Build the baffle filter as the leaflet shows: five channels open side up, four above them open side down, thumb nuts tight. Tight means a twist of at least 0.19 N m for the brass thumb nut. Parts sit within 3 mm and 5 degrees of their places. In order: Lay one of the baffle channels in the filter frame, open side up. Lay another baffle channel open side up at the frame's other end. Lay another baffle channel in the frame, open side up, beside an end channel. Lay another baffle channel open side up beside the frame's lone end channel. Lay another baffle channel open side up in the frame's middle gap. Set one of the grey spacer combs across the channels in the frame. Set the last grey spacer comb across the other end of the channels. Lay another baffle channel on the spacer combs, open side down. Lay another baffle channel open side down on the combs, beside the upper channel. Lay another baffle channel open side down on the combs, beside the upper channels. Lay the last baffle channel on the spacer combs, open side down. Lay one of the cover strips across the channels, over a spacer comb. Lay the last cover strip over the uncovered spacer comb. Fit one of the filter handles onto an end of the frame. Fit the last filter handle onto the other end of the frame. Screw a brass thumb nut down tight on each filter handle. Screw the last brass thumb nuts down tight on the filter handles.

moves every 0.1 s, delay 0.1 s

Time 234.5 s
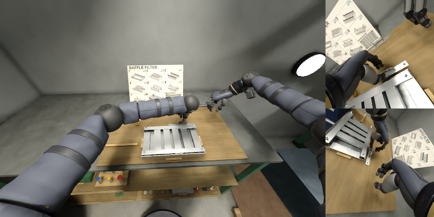C541 R578605374500600500404500528019t515530624i524564626m506564625r490540566l479539560e616556293 L532617366500600500504500400019t515470625i523436626m506435626r490460566l479461559e456565316

R501500503501503500500
L500500500
R500500500500500500500
hold
hold
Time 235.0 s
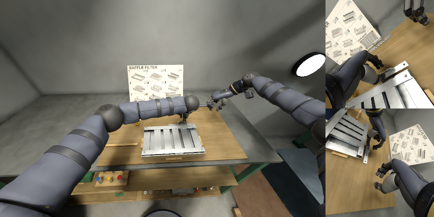C541 R579606374500600500404500529020t515529624i524564625m506564625r490540566l479539560e616556293 L532617366500600500504500400020t515471625i523436626m506435626r490460566l479461559e456566316

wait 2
L500501500
L500502500
L500504500
L500505499
L500505499
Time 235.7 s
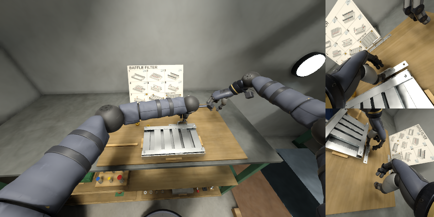C541 R579605374500600500404500529020t515529624i524564625m506564625r490540566l479539560e616556293 L532619366500600500505500400020t515471625i523436626m506435626r490460566l479461559e456566316

L500505500
L500506500
L500506500
L500505500
L500505500
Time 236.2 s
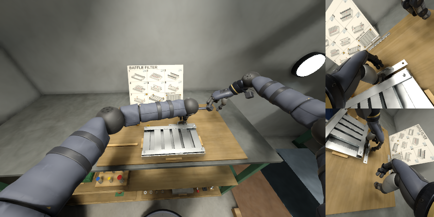C541 R579605374500600500404500529020t515529624i524564625m506564625r490540566l479539560e616556293 L532622366500600500504500400020t515471625i523436626m506435626r490460566l479461559e456568316

L500504500
hold
L499501499
hold
hold
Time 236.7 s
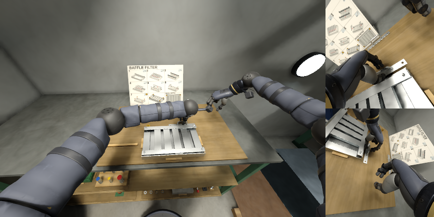C541 R579605374500600500404500529020t515529624i524564625m506564625r490540566l479539560e616556293 L532623366500600500504500400020t515471625i523436626m506435626r490460566l479461559e456569315

L500499500
hold
hold
L500499500
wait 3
Lt500493500i500506500m500506500
hold
Lt500493500i500507500m500506500
Lt500494499i500507499m500506499
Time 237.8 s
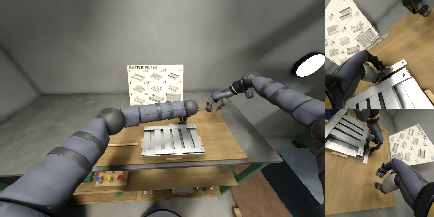C541 R579605374500600500404500529020t515529624i524564625m506564625r490540566l479539560e616556293 L532623366500600500504500400008t515465625i523442626m506441626r490460566l479461559e456569315

Lt500494500i500507500m500506500
Lt500499499i500502499
Lt501495498i499503498m500501499
Lt501488496i499505497m500503497r500500498l500500498
Lt502483494i499507497m499505496r500500497l501500497
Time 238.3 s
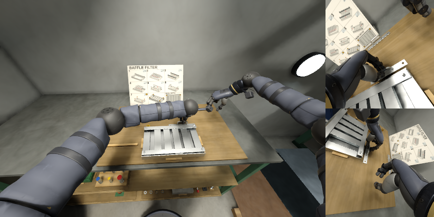C541 R579605374500600500404500529020t515529624i524564625m506564625r490540566l479539560e616556293 L532623366500600500504500400004t515464625i524445625m506444625r490460565l478461559e456569315

hold
Li498508497m499506497r500500497l501499497
Lr500500497
Ll500500498
Lr500500497l500500498
hold
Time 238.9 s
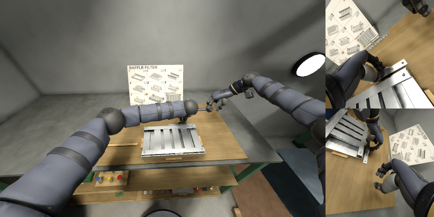C541 R579605374500600500404500529020t515529624i524564625m506564625r490540566l479539560e616556293 L532623366500600500504500400003t515462624i524444625m506444625r491460560l479460554e456569316

Lr500499497l500499498
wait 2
R497500501500502500500 L500496500t501485495r499499498l500499498
R494499505500505501500 L500489500
R487499512501511502500 L497477498500502500500
R478499519501518503500e495497505 L493464496500506500500e483479504
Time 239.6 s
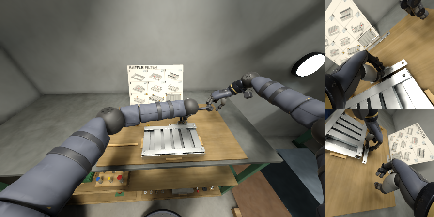C541 R577605376499600500406499535020t515529624i524564625m506564625r490540566l479539560e615556294 L532620366500600500504500400003t515462624i524445625m506444625r490458556l478458551e455567316

R470499524502523503500e493495508 L484460491500513500500
R467500528503526503500e491495509 L474468484500521500500
R465503530504528504500e489495511 L466481480499527500500
R464505530504529504500 L464491479499530500500
R465509530504529503500 L464498479499530500500
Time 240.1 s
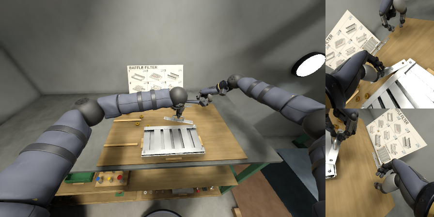C541 R561606391494600506432492573020t515529624i524564625m506564625r490540566l479539560e609553299 L520604359499600500470500405003t515462624i524445625m506444625r490458556l478458551e430560316

R466512529505528502500 L465500479499529499500
R467513528505527502500 L465500479499529499500
R467514527505526501500 L464500478499530500500e454501480
R470514525505524501500 L464500478500531500500e457499478
R475512522505520500500 L464500478500531500500
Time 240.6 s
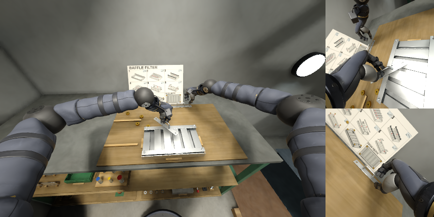C541 R543614406496599516475484596020t515529624i524564625m506564625r490540566l479539560e591550311 L501604347499600500424500435003t515462624i524445625m506444625r490458556l478458551e403561306

R482510516504515500500 L465500479499530500500
R489507510503510500500 L467500480499529500500
R495504506502506500500 L471501482499526499500
L476503484499521500500
L482505489499516500500
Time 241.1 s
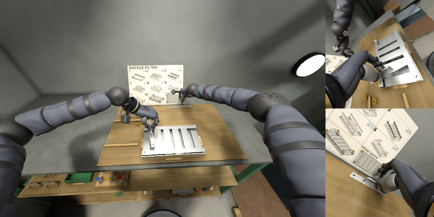C541 R536617413499598521495479598020t515529624i524564625m506564625r490540566l479539560e581553314 L483605337500600501402500481003t515462624i524445625m506444625r490458556l478458551e389564296

L488506493499510500500
L493505496499505500500
hold
hold
hold
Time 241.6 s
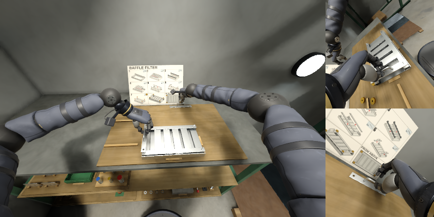C541 R536617413499598521495479598020t515529624i524564625m506564625r490540566l479539560e581553314 L478607334500600500400500494003t515462624i524445625m506444625r490458556l478458551e387565294

hold
hold
L500501500
hold
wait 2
R500501500 L501499499
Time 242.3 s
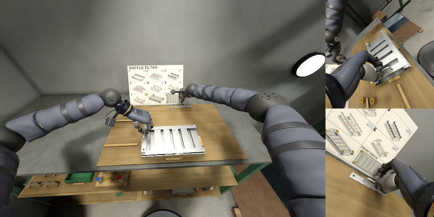C541 R536617413499598521495479598020t515529624i524564625m506564625r490540566l479539560e581553314 L478607334500600500400500494003t515462624i524445625m506444625r490458556l478458551e387565294

R501502499 L501499498501499501500
R501503499 L501499498502498501500
R501505499 L500501499
R500506500 L500503499
R499505500 L500504500
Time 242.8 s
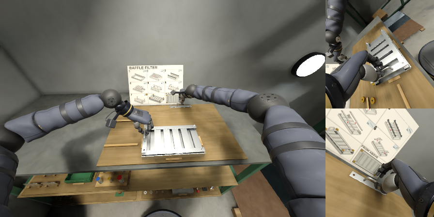C541 R536619413499598521496479598020t515529624i524564625m506564625r490540566l479539560e581554314 L479608333499600501400499492003t515462624i524445625m506444625r490458556l478458551e387565293

R499505500 L500504500
R500505500 L500504500
R500505500 L500504499
R500505500 L500504500
R500505500 L500505500
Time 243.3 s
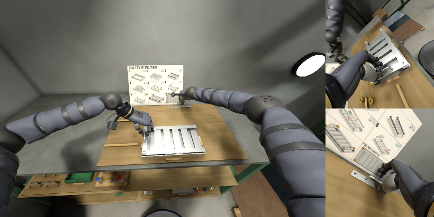C541 R536622413499598521495479598020t515529624i524564625m506564625r490540566l479539560e580556315 L479610333499600501400499492003t515462624i524445625m506444625r490458556l478458551e387566293

L500505500
L500504499
hold
hold
hold
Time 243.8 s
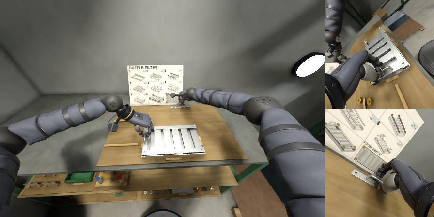C541 R536623413499598521495479598020t515529624i524564625m506564625r490540566l479539560e580557315 L479612333499600501400499492003t515462624i524445625m506444625r490458556l478458551e387567293

Rt500503500i500496500m500497500 L500499500t502488496i499507498m500505498r500499500
Rt500505500i500495500m500495500 Lt501495499i499503499m500502499
Ri500495500m500495500 L500498500t500501500i500499500m500499500r500501500
Rt500504500i500494500m500495500 Lt500502500i500498500m500498500r500501500
Rt500504500i500494500m500495500 L500498500t500503500i500496500m500496500
Rt500504500i500494500m500495500 L500497499t500504500i500495500m500495500
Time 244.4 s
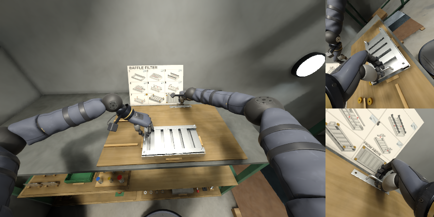C541 R536623413499598521495479598008t515534624i524557626m506558625r490540566l479539560e580557315 L479612333499600501400499492006t515464625i524443626m506443625r490459556l478458551e387567293

Rt500504500i500498500m500495500 L500493500t500508500i500492500m500493500r500500503l500501501e498493500
Rt500502499i499497499m500498499e498496501 L498488502500499500500r500501503l500502505
Rt501508497i499495498m500497498r500500498l500500499 L491485513500495500500r500501507l500501504
R500500499t501513495i498492497m499494496r500500497l501500497 L483486525500490500500l500500505
R500494499t502515495 L476495535500486500500l501501504
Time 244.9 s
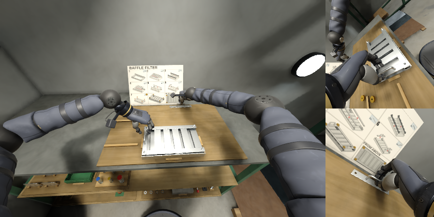C541 R536623413499598521496479598004t515536624i524555626m506555625r490540565l479539559e579556315 L476606337499600501401499487022t514472625i524435626m506435625r490460561l478460555e386563293

R501486498499499500500i498492497m499493497r500500497 L472505541500484500500r500500502l501501504
R503479487500492500500r500500497l501500497 L471511542500483500500r500500502
R504477473500484500500m500494497 L471514542500483500500r500500502
R508480462500478500500r500500497 L472514541500483500500r500500502l500500501e503501503
R509485455500473500500r500500497l500500498 L472514541500483500500
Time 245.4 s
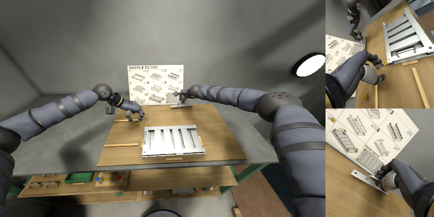C541 R537615405496598521480479596003t515537624i523555626m506555625r490540561l479539555e594548309 L461611359499600500409499458022t515472625i524435626m506435625r490460565l479461559e386565292

R510489453499472500500 L472515541501483500500
R509489453499472500500 L472516541501484500500
R508489454499472500500r500501498l500501498 L473516538501485500500
R507489454499472501500 L475515536501485500500
R508489453499471501500 L480514531501487500500
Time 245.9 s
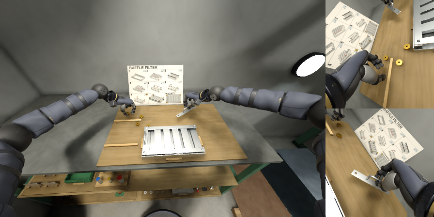C541 R542609380487598516436480574003t515537624i523555626m506555625r491540558l479540552e615548294 L446619381500600500426500433022t515472625i524435626m506435625r490460566l478461560e392568297

R509488453500470501500t501514495r499501499l500501499e525515474 L484512525500490500500
R508491452500470501500 L488508517500493501500
R507495452499470500500 L493505511501496501500
R508499454499471500500r500502499l500501500 L497502505501498500500
R508500457499473501500 L499501501
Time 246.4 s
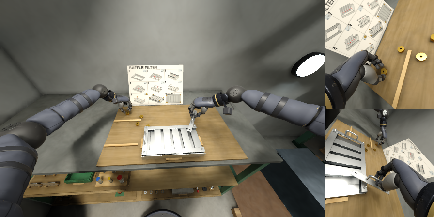C541 R546605355481598507407480530003t515537624i523554626m506555625r490541556l478541551e625555282 L439624392500600499436500423022t515472625i524435626m506435625r490460566l478461560e396570300

R506502462499477500500e506504491
R504504469499481500500e504501494
R503505479499487500500
R502505488499492500500
R501503494499496500500
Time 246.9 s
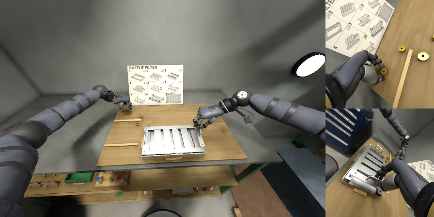C541 R548606338479598500402479497003t515537624i523554626m506555625r490543556l478542551e627557279 L439624392500600500437500423022t515472625i524435626m506435625r490460566l478461560e396570300

hold
hold
hold
R499500499499500500500
R499501499498501499500
R500502499
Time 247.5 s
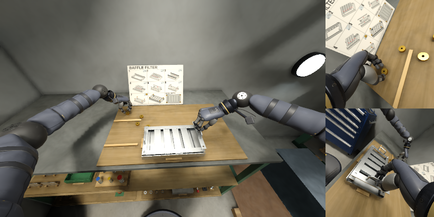C541 R548607337479598498402479496003t514537624i523554626m506555625r490543556l478542551e627557279 L439624392500600500436500423022t515472625i524435626m506435625r490460566l478461560e396570300

R500502500
R500503500
R500504500
R500505500
R500504500
